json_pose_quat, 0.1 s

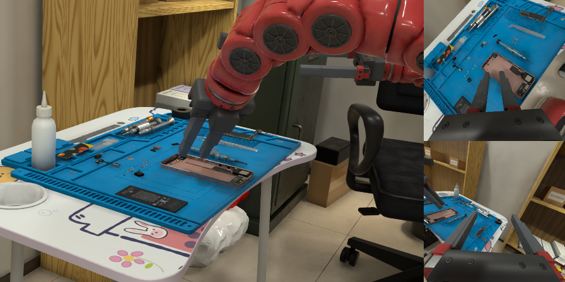R 526 -322 158, 91 41 -7, 42 -88 21, 80. L 589 -33 47, 46 -37 -80, -73 -68 -10, 22. Camera 220 717 337, 39 -86 -31, -89 -44 10
{"right": {"position": [0.526, -0.322, 0.158], "rotation": [0.072, -0.695, -0.230, -0.678], "gripper": 0.080}, "left": {"position": [0.589, -0.033, 0.047], "rotation": [0.078, 0.865, -0.392, 0.303], "gripper": 0.022}}

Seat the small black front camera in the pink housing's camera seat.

{"left": {"position": [0.606, -0.017, 0.048], "rotation": [0.066, 0.886, -0.295, 0.352]}}
